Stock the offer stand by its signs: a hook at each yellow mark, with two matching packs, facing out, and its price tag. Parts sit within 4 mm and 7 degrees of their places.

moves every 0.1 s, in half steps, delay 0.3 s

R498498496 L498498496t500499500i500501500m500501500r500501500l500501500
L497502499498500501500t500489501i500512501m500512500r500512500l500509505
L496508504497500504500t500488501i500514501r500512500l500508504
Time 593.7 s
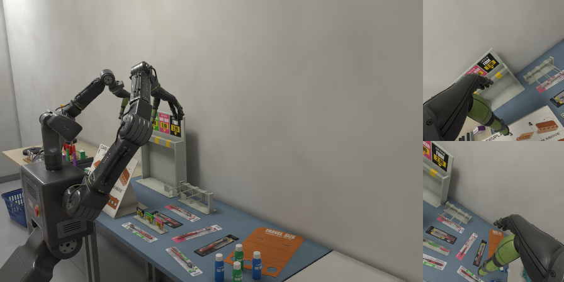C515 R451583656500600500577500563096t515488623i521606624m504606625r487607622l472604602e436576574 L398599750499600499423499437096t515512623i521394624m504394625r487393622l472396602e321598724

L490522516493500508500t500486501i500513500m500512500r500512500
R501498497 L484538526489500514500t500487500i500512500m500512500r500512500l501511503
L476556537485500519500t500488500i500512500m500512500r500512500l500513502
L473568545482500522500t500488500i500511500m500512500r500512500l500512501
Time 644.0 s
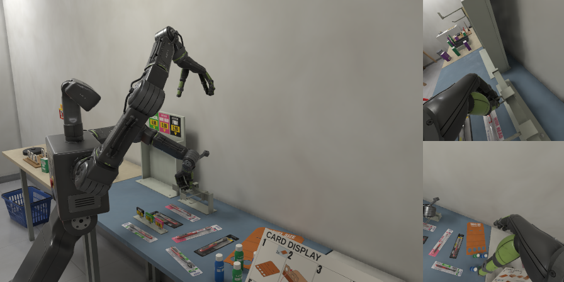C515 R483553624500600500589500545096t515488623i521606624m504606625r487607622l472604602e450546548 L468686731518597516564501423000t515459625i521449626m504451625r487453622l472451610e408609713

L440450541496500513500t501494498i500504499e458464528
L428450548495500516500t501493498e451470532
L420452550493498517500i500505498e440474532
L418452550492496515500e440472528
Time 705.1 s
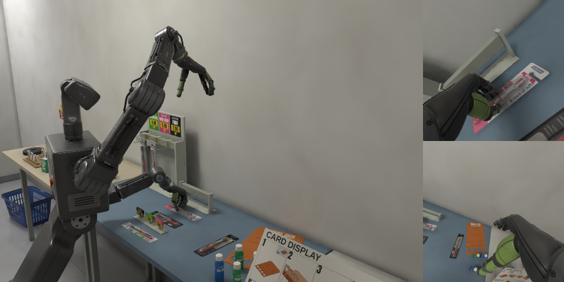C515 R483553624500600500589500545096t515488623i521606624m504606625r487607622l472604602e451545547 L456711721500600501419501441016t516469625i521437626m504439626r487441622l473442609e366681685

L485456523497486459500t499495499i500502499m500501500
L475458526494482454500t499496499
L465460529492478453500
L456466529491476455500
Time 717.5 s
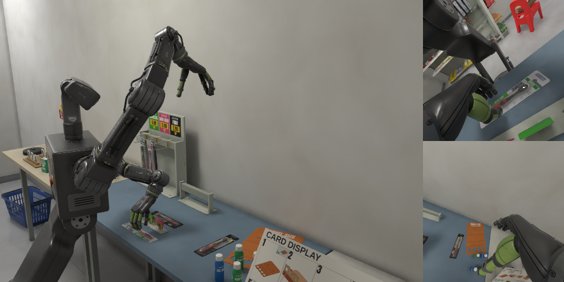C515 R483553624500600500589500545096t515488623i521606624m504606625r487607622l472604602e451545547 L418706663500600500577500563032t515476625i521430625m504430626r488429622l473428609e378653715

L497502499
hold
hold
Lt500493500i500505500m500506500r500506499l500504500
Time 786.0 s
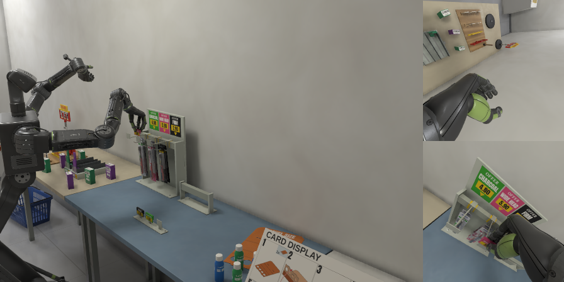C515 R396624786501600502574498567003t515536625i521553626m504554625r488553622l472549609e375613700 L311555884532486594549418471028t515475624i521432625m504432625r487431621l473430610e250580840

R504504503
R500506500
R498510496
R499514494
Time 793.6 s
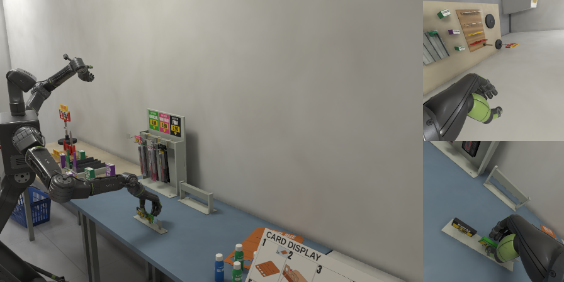C515 R424703688501600501574499567018t515530625i521563625m504564625r488564622l472566609e353643618 L312555884532486594549418471028t515475624i521432625m504432625r487431621l473430610e250580840

Rt500503500i500495500m500494500r500495500l500496500
Rt500500499i500495500m500495500r500495500l500496500
Ri500494500m500494500r500495500l500496500
Rt501506498i500498499m500499499r500495500l500493500
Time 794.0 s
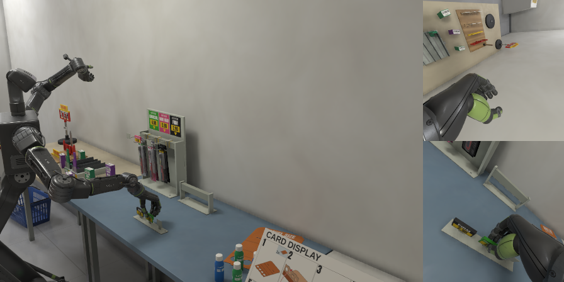C515 R424703688501600501574499567008t515535625i521558626m504558626r488558622l472561609e353643618 L312555884532486594549418471028t515475624i521432625m504432625r487431621l473430610e250580840

Rt501512497i500497498r500498499
Rt501517496i500496497m500500498r500498499
Rm500498498r500498499l501499500
Rt501514496i500495497
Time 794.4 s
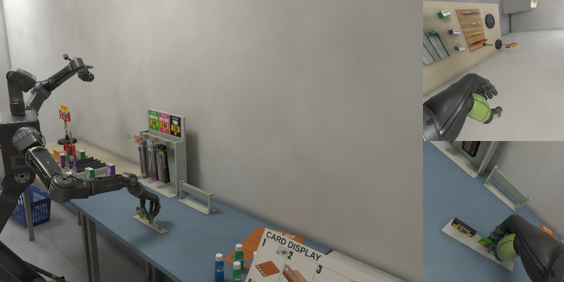C515 R425703688501600501574499567005t515534624i521554627m504553626r487553622l472555609e353643618 L312555884532486594549418471028t515475624i521432625m504432625r487431621l473430610e250580840

hold
Rt501512496r501496498
hold
R500494500
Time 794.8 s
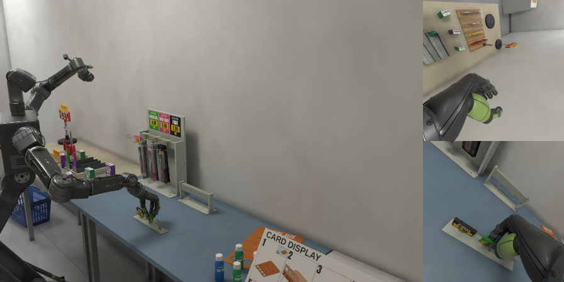C515 R424703688501600501574499567003t515537625i521555626m504555625r487554622l473552609e353643618 L311555884532486594549418471028t515475624i521432625m504432625r487431621l473430610e250580840

R500484500
R500470500
R498460501
R497452508
R498446519
R494440537503498501500
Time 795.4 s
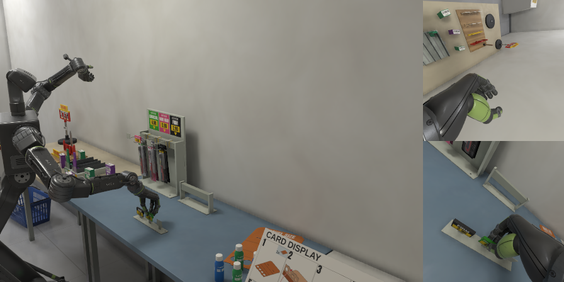C515 R424700688501600501574499567003t515537625i521555626m504555625r487553622l473552609e354642617 L312555884532486594549418471028t515475624i521432625m504432625r487431621l473430610e250580840

R486436561505496502500i499492497m500498500r500499499
R475434580506494504500
R466434593507490505500
R460434599505488506500
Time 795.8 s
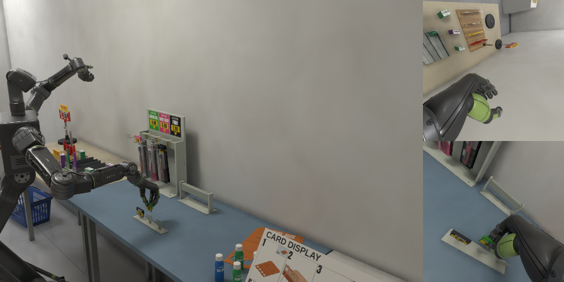C515 R424689693501600502574498567003t516537625i521555626m504554625r488552622l473552609e356639618 L312555884532486594549418471028t515475624i521432625m504432625r487431621l473430610e250580840

R456436599505490506500
R452436596505490506500
R449436595505488506500
R449434593503488505500
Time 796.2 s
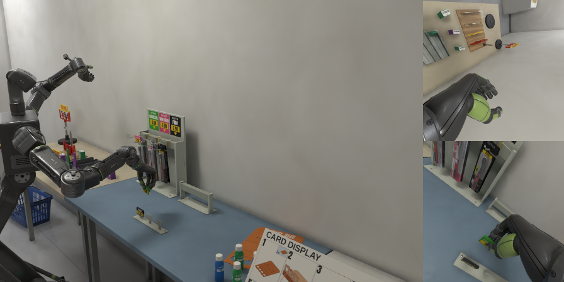C515 R417675712497600506569498572003t516537625i521555626m504554625r487553621l473552609e363642628 L312555884532486594549418471028t515475624i521432625m504432625r487431621l473430610e250580840

R445432591502490504500
R444432589501490502500
R443432587500490500500e532468585
R440428586500490500500t499512496e528462591
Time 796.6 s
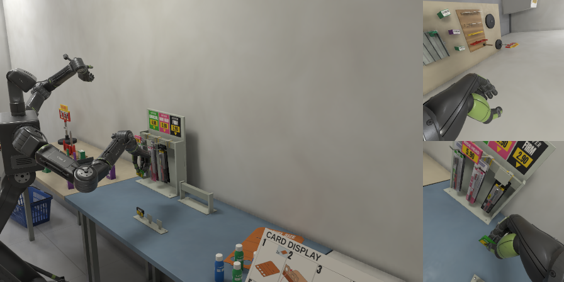C515 R407661734492599509563499577003t516537625i521555626m504554625r487553621l473552609e371642644 L312555884532486594549418471028t515475624i521432625m504432625r487431621l473430610e250580840

R442428585499492498500
R444432589
R449436591498500496500
R456442590497504495500
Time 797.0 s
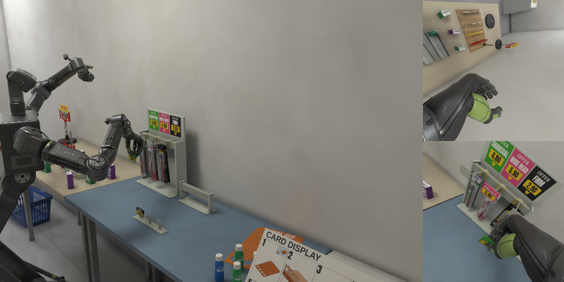C515 R394646753490599508557499582003t515537625i521555626m504554625r487553621l473552609e377636663 L311555884532486594549418471028t515475624i521432625m504432625r487431621l473430610e250580840

R461450591497508495500e491434594
R466456589498510496500e485430586
R471460584497512495500e475438584
R476468577497516495500e468448583
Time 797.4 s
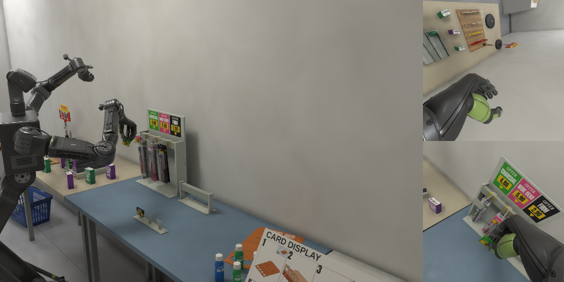C515 R383632774493600505557500582003t515537625i521555626m504554625r487553621l473552609e378626686 L311555884532486594549418471028t515475624i521432625m504432625r487431621l473430610e250580840

R483476569499518494500e465452573
R493486557499516494500e468456556
R504492547500514496500e472454543
R513502534499510498500e477464534
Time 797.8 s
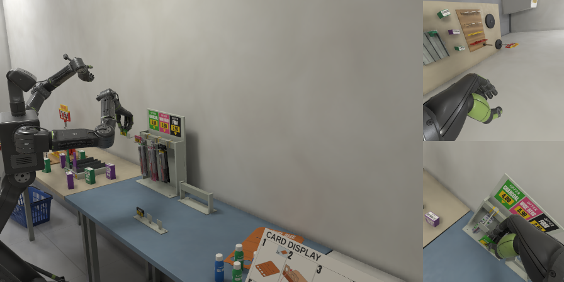C515 R377624793497600503564500577003t515537625i521555626m504554625r487553621l473552609e374611704 L311555884532486594549418471028t515475624i521432625m504432625r487431621l473430610e250580840

R515500521499504498500e484476517
R513502509e491492509
R505500502502500499500e496498506
Rm501497498r501499500
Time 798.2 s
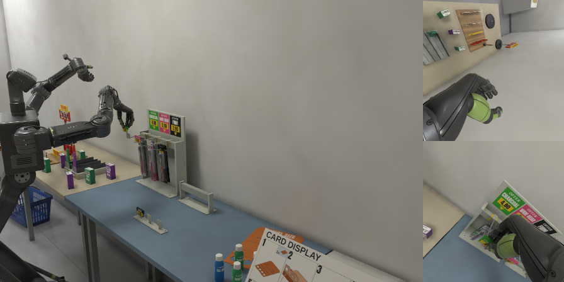C515 R377623804500600501572499570003t515537625i521555626m504554625r487553621l473552609e367602714 L311555884532486594549418471028t515475624i521432625m504432625r487431621l473430610e250580840

hold
hold
hold
hold
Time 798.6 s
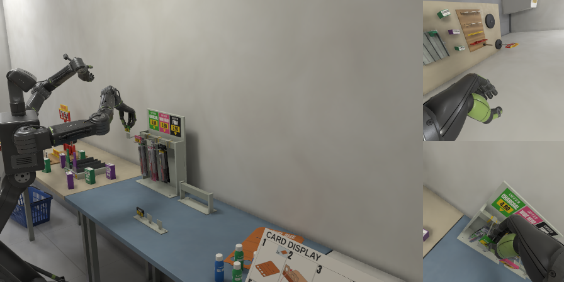C515 R379624806501600501572499569003t515537625i521555626m504554625r487553621l473552609e367601715 L311555884532486594549418471028t515475624i521432625m504432625r487431621l473430610e250580840

R499496494
hold
hold
hold
R497500495
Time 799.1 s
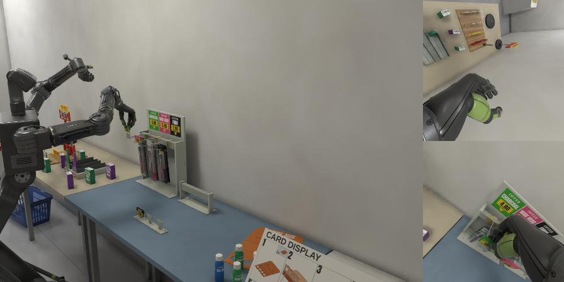C515 R379624806501600501572499569003t515537625i521555626m505554625r488553622l473552609e367601715 L311555884532486594549418471028t515475624i521432625m504432625r487431621l473430610e250580840

R497502495502496499500e504496494
R496504493501492497500e506492490
R497506490501492497500e508496485
R496512493502494499500e507500487
R501516497502496499500e504502491
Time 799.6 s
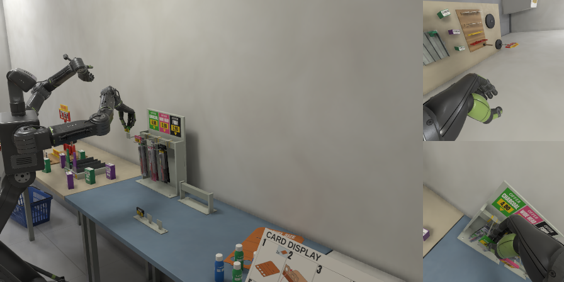C515 R379624806501600501571498570003t515537625i521555626m505554625r488553622l473552609e367601714 L311555884532486594549418471028t515475624i521432625m504432625r487431621l473430610e250580840

R503512501e499496503
R504504503e496490502
R503502501t499511496i499491496m500498499e497490499
R499504498e498494501
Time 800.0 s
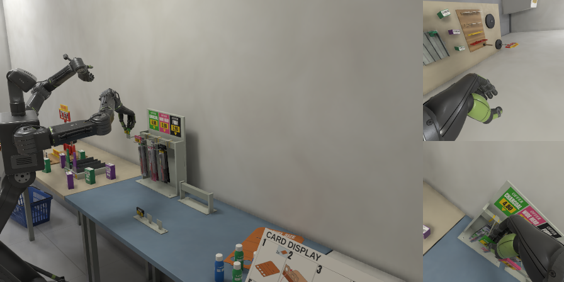C515 R379627805502600502568497573003t515537625i521555626m505554625r488553622l473552609e369600711 L311555884532486594549418471028t515475624i521432625m504432625r487431621l473430610e250580840

R498508496e500496496
R500512496e501498497
R499516494e502504499
R497516495e501508502
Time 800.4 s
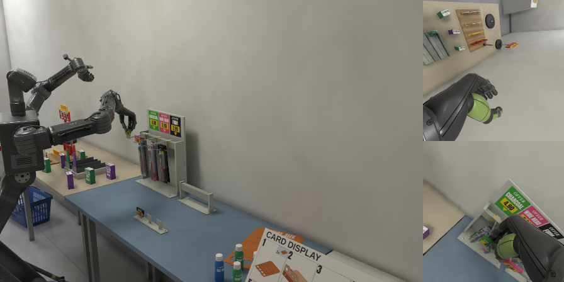C515 R379629806502600502568497573003t515537624i521555625m505554625r488553622l473552609e369598710 L311555884532486594549418471028t515475624i521432625m504432625r487431621l473430610e250580840

R498512496
R498506496
R498502496
hold
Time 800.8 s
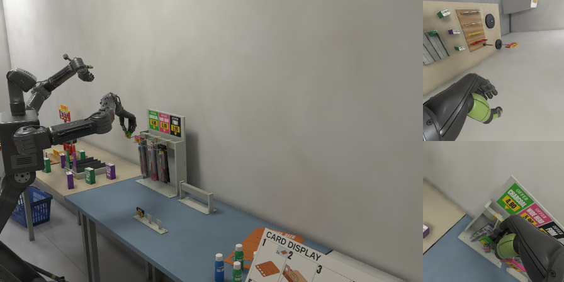C515 R379632805502600502568497573003t515537624i520555625m505554625r488553622l473552609e370599709 L311555884532486594549418471028t515475624i521432625m504432625r487431621l473430610e250580840

hold
hold
Rt500506499i500496499m500499500r500499500
Rt500501500i500499500m500499500r500499500
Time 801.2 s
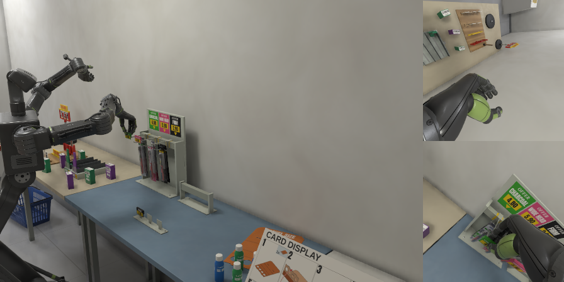C515 R379634805502600502568497574003t515537624i520555625m505554625r488553622l473552609e370599709 L311555884532486594549418471028t515475624i521432625m504432625r487431621l473430610e250580840

Rt500498500i500502500m500502500r500502500l500502500
Rt500496500i500504500m500504500r500504500l500505500
Rt500492500i500509500m500509500r500509499l500511500
Rt500494500l500509500
Ri500504500r500507500l500508500
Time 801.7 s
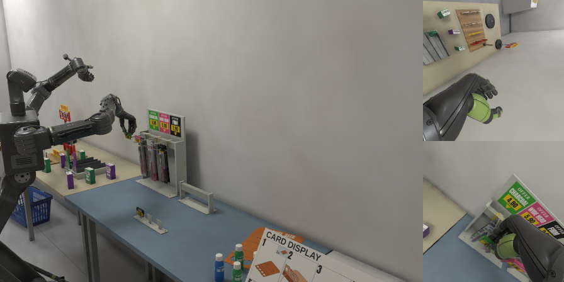C515 R379634805502600502568497574006t515535625i521557626m505556625r488554622l473553609e370599709 L311555884532486594549418471028t515475624i521432625m504432625r487431621l473430610e250580840

Rt500500499l500506500
hold
hold
hold
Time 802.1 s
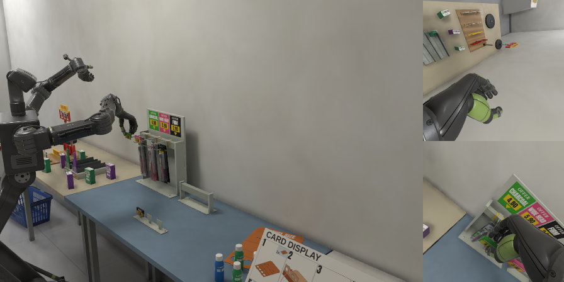C515 R379633805502600502568497574020t515529625i521564626m505564625r488563621l473564609e370599709 L311555884532486594549418471028t515475624i521432625m504432625r487431621l473430610e250580840

hold
R498492496
R498482496
R499470494
R498460487504496498500
R500458473505492497500
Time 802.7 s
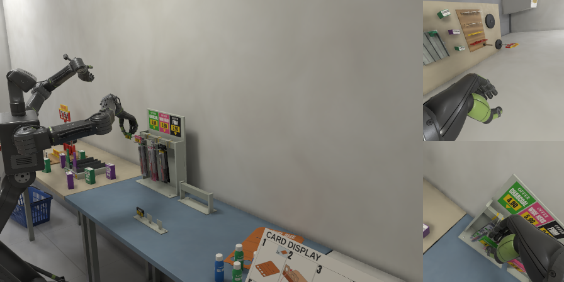C515 R379633805502600502568497574020t515529624i521564626m505564625r488564622l473567609e370599709 L311555884532486594549418471028t515475624i521432625m504432625r487431621l473430610e250580840

R501462457507490496500
R502474441509488495500
R501488432507486496500
R503504427504488500500e528512423
